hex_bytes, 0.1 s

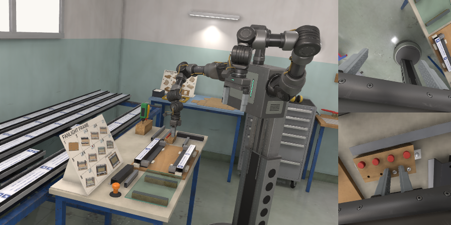R 107 729 2185, 0 100 0, 26 0 97, 19. L 302 283 1321, 0 100 0, -46 0 89, 110. Base. Camera 1593, 3 25 97, 99 -11 0

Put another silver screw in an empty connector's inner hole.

800800800800800800FFF800800800800800800000800800800
